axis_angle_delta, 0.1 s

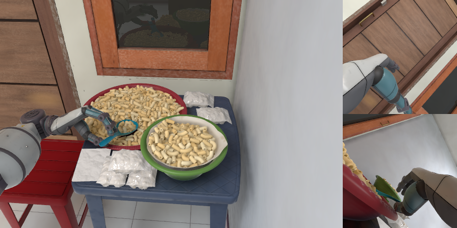R 523 -525 730, -33 -84 -42, 13 -48 87, 34, tips 21 31 153, 33 85 154, 9 85 155. L 637 102 896, 51 -86 -2, -83 -48 -28, 119, tips 21 13 152, 30 -130 154, 6 -130 154. Camera -153 -801 1351, 79 8 -61, 9 -100 -2

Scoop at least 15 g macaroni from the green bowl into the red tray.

right position: 0.0 0.0 0.0; rotation: 0.03 -0.79 0.62 0.1; gripper: 3.4; thumb: 0.0 0.0 0.0; index: 0.1 -0.1 0.0; middle: 0.0 -0.1 0.0
left position: 0.0 0.0 0.0
